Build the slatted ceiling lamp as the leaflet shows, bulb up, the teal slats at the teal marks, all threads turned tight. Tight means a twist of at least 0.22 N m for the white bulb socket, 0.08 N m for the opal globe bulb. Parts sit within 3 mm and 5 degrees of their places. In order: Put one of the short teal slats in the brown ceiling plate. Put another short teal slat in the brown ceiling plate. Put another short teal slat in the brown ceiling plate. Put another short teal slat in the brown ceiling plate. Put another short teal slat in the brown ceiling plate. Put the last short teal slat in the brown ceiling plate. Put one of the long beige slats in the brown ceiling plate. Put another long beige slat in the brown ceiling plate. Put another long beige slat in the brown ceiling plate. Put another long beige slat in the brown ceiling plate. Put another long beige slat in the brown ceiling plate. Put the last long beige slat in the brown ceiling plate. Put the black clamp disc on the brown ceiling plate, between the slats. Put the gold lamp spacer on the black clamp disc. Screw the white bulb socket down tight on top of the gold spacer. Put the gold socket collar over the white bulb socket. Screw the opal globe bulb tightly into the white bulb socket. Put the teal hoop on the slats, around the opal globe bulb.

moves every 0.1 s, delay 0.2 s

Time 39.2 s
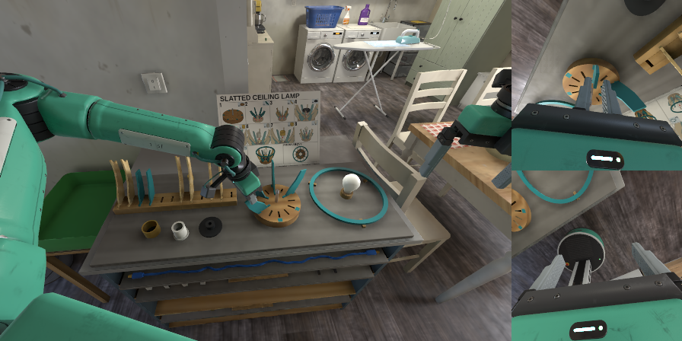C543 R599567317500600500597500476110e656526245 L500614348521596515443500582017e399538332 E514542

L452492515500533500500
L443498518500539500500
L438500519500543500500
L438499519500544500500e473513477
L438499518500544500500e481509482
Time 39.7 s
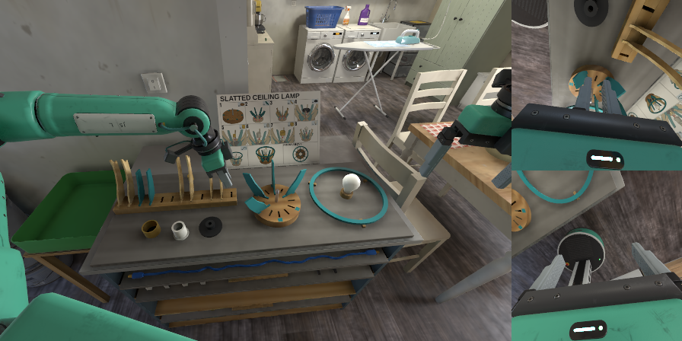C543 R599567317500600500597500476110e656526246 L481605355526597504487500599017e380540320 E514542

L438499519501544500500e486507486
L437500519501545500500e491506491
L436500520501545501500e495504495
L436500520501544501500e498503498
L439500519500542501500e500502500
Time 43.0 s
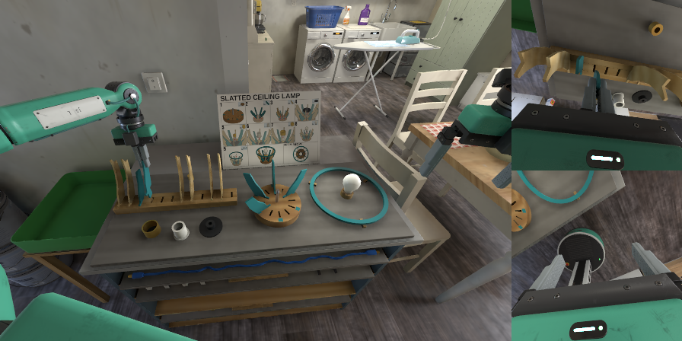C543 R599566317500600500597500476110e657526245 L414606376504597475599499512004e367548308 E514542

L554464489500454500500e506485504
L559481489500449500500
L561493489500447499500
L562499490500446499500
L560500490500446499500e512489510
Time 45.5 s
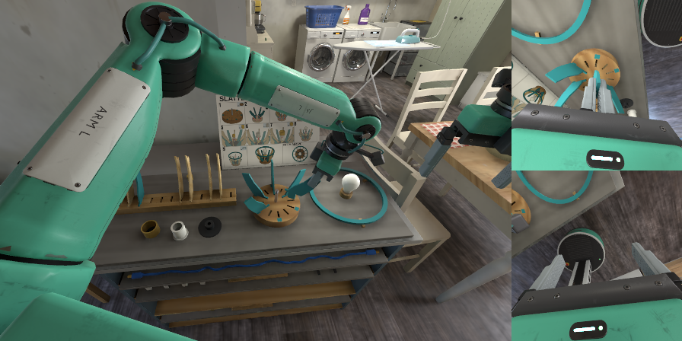C543 R599567317500600500597500476110e655525245 L543605352475596511457500410004e470518334 E514542

hold
hold
hold
hold
L497499500
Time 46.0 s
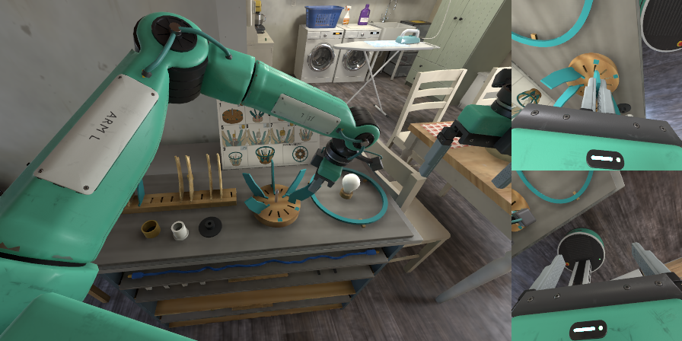C543 R599567317500600500597500476110e656526246 L544608351476596511458500409004e471520335 E514542

hold
hold
hold
L498505499
L498511499
L498514499501500500500
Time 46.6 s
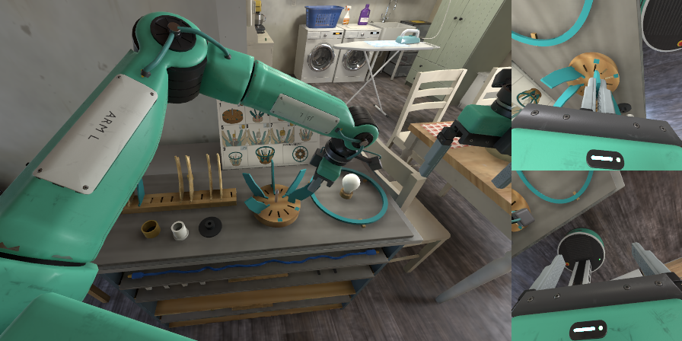C543 R599567317500600500597500476110e656526246 L543608352476596511458500409004e471520335 E514542

L499514499
L499515499
L499516499
L498517499
L498514499
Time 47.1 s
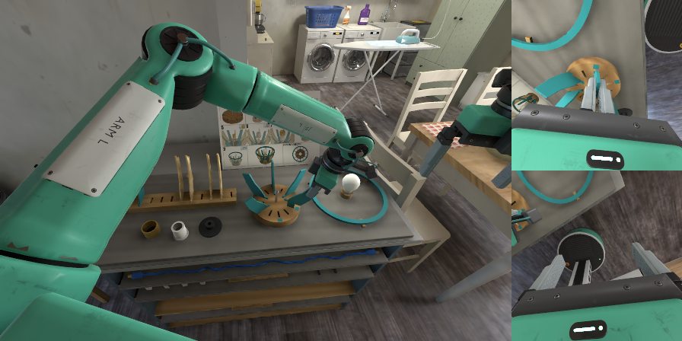C543 R599567317500600500597500476110e656526246 L543615352476596512458500409004e473524336 E514542

L498507499
L498503499
hold
hold
L498503499499500500513
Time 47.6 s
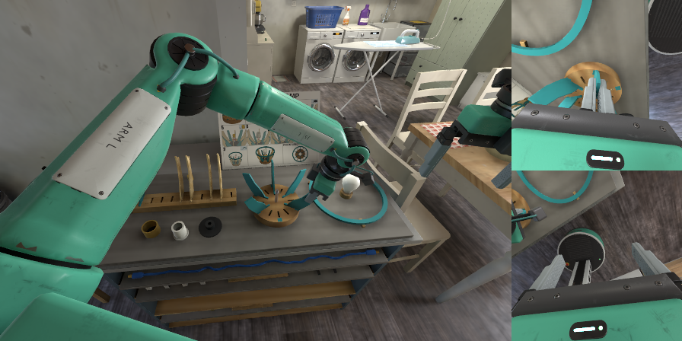C543 R599567317500600500597500476110e656526246 L543621352476596512458501409004e474527337 E514542

hold
hold
hold
hold
L499498499
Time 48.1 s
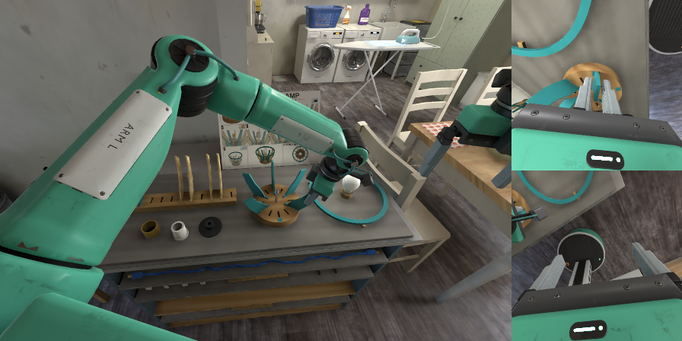C543 R599567317500600500597500476110e656525245 L543622352475596511458500409017e474527336 E514542

L499497500
L499491500
L499483499500501500500
L496468500500503500500
L490457501500507500500
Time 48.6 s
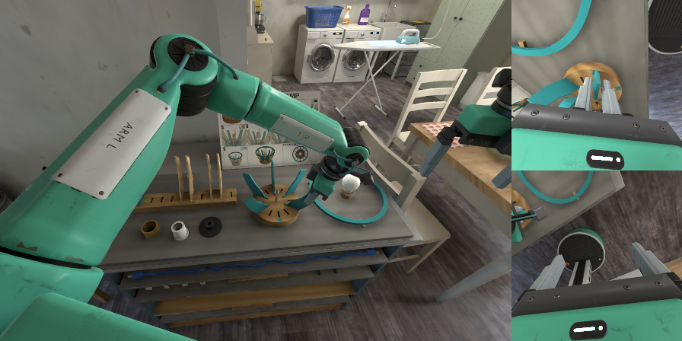C543 R599567317500600500597500476110e656525245 L543620352476596511458500409017e473527336 E514542

L478462504500517500500
L464477507500530500500
L451490511500542499500
L443496513500549499500e428495504
L439499513500553500500e421500500
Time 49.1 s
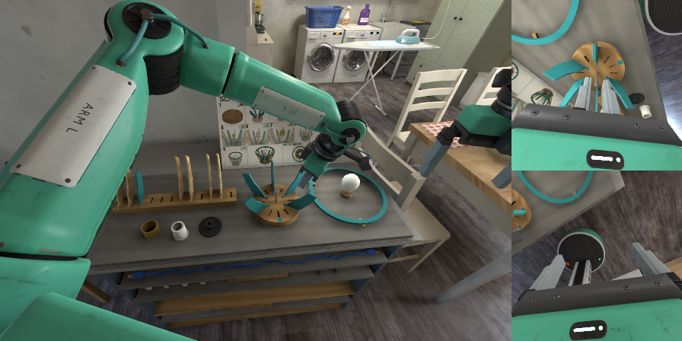C543 R599567317500600500597500476110e655526246 L535604354479596517437500423017e460516336 E514542

L439499512500554500500e417507494
L440499511500553500500e415514488
L442499510500552500500e417519482
L445499509500550500500e425522478
L447500508500547500500e435524475
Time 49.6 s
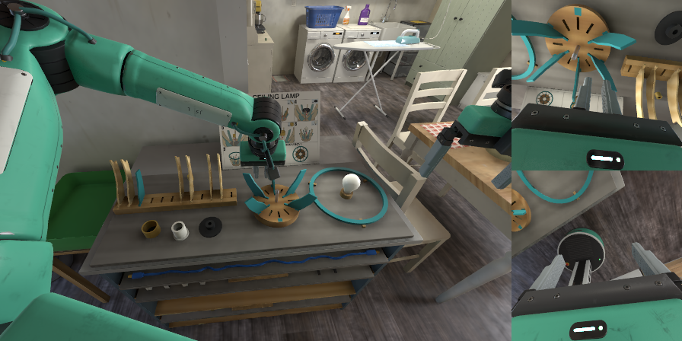C543 R599567317500600500597500476110e656526245 L505603360502596527400500506017e417517333 E514542

L449500507500546501500
L450499507500546501500e448535474
L449499507500546500500e455536474
L448500507500545500500
L448499506500546500500e473525479
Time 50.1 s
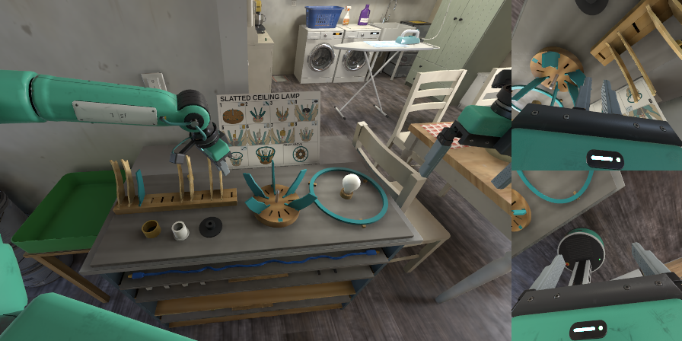C543 R599567317500600500597500476110e656526246 L477603365521597516440500580017e382531320 E514542

L447499506500547500500e478525482
L444499507501549500500e485517486
L442499507501550500500e490508489
L440499507501551501500
L438499507501552501500
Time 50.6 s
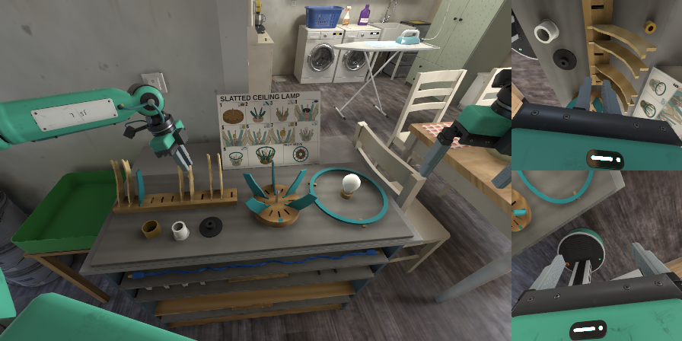C543 R599567317500600500597500476110e656526246 L448603368526596495521500598017e367544307 E514542

L437499508501554501500
L439499509501551501500
L448499508500544501500e501498501
L462504506500533501500e503497504
L478514503501520501500
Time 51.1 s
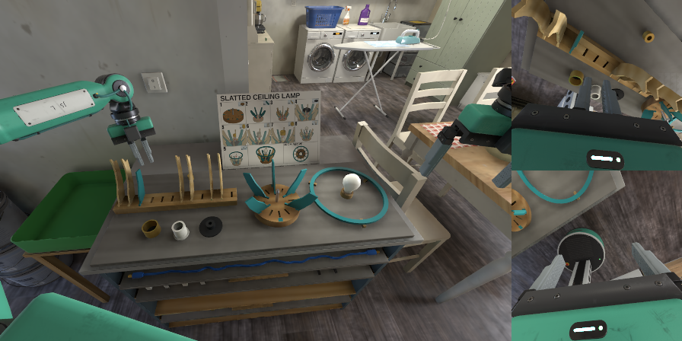C543 R599566317500600500597500476110e656526246 L416603373512597477591499541017e364547304 E514542

L491526501501509501500
L498536500500503501500
L500537499
L500527499
L500513499
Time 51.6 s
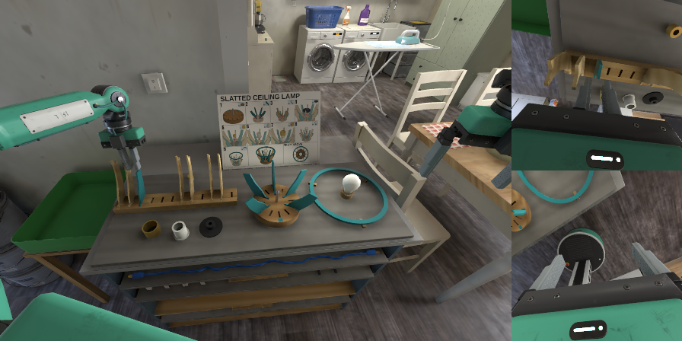C543 R599567317500600500597500476110e656526246 L404614375503597474600499509017e364549304 E514542

L501504499501500500500
hold
hold
hold
hold
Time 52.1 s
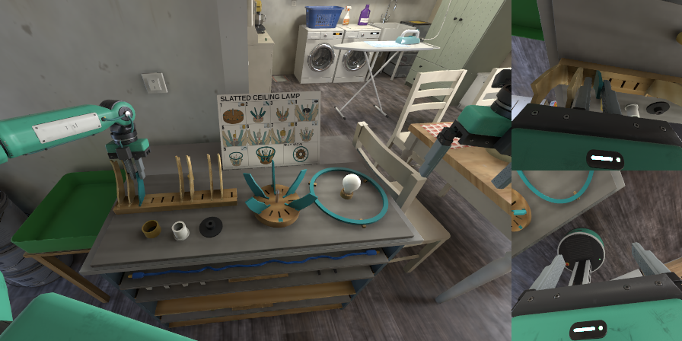C543 R599567317500600500597500476110e657526246 L404622375503597475600499509017e365551305 E514542

hold
L502498498
hold
hold
L501499499
hold
L501499499500500500483
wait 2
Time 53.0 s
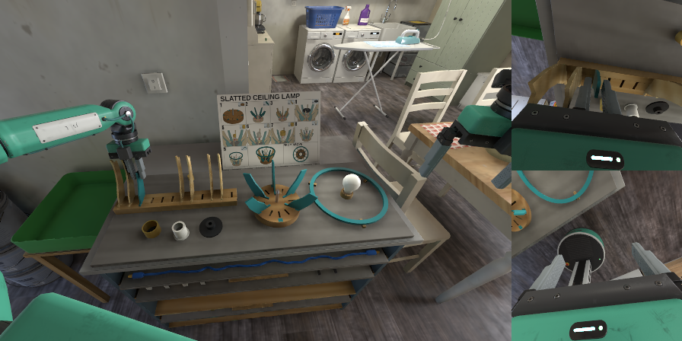C543 R599567317500600500597500476110e657526246 L405622374503597475600499509017e365551305 E514542

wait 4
L501498498
L501496498
L500491499
L500484499499500500500
L501469499
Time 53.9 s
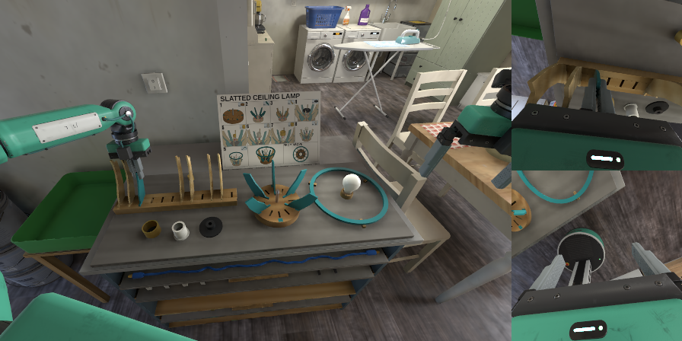C543 R599567317500600500597500476110e657526245 L405621374503597475600500509004e365551305 E514542

L504453498500498500500e501487500
L513444495500491500500e501483499
L524443491500483501500
L540457486500472501500
L554476482499462500500
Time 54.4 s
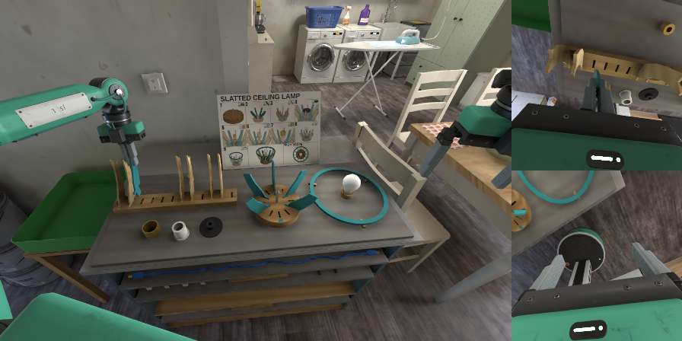C543 R599567317500600500597500476110e657526245 L407603374504597475599499514004e364547304 E514542

L562490480499455499500e502494501
L565497479500452499500
L565499479500452500500
L566500479500452499500
L565500480500452499500e512490513
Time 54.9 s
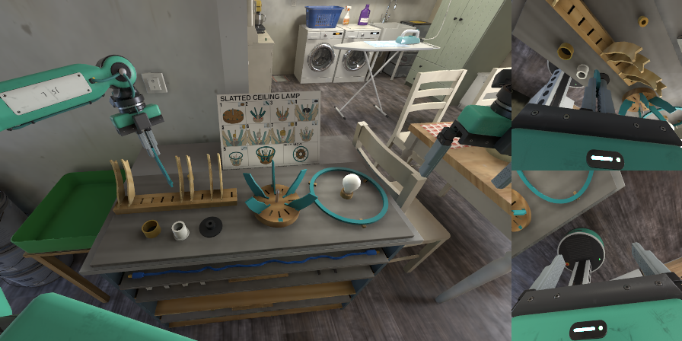C543 R599567317500600500597500476110e656526246 L434591365518597483567500574004e365542304 E514542

L563500480500453499500e517485517
L560499481500454500500e523481522
L558500481500456500500e530479526
L557500481501456500500e539475530
L557500481501456500500e548472532
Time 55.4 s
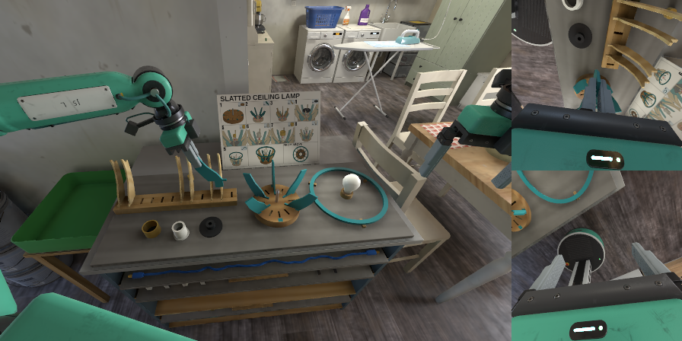C543 R599567317500600500597500476110e656526246 L467591356525597503488500599004e372536311 E514542

L556499481500456499500e557470532
L556500480500455499500e568469531
L557502480500454500500e578470529
L557511479500454500500e586477525
L552522480500457500500
